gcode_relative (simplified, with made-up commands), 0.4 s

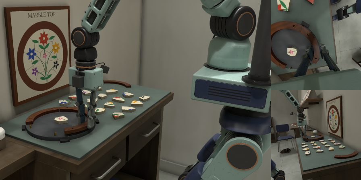R 427 243 55, 0 1 -100, -100 2 0, 24. Base. Camera -116 1009 468, 41 -86 -31, -90 -44 4

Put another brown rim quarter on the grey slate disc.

G91 G1 X0.1 Y0.0 Z-6.6 A0.0 B0.0 C0.0 S14.3
